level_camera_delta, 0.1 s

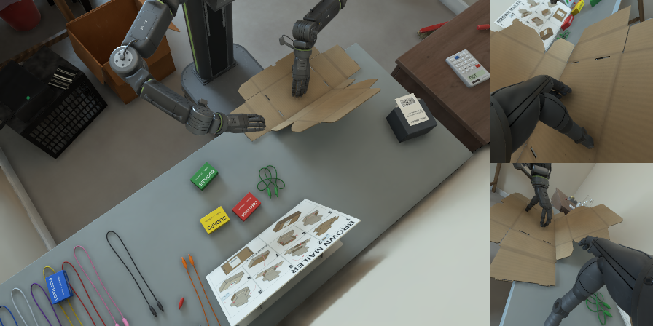R 7 1061 508, 23 97 11, 95 -24 18, 81, tips 14 -31 89, 18 110 90, 3 111 91, -11 111 87, -26 106 69. L 206 1147 734, 0 100 -3, 4 3 100, 81, tips 13 11 103, 18 -87 105, 3 -91 105, -10 -90 102, -24 -88 85. Base. Camera 1939, 1 94 33, 100 -1 0

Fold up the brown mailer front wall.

R501501500500500500500t498500500i500500500m500500501r500500500l500500500 L501483500500500500500t499499500i500500500m500502501r500500500l500500500 B500500500
